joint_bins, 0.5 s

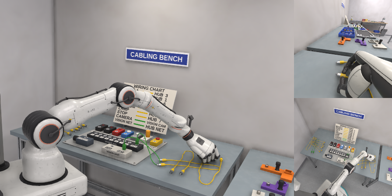R joints 2 69 54 -70 41 122, 942 -130 -2, 50 10 -86, 18 -98 -1, 2, tips 25 49 154, 26 81 156, 9 64 89, -14 60 80, -31 60 72. Torso joints 573. Base. Camera -343 -965 671, 67 71 -22, 73 -68 6

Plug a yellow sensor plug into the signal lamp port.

126 110 140 128 132 116 0 129 131 127 129 125 126 128 128 127 128 129 127 128 128 128 128 128 128 128
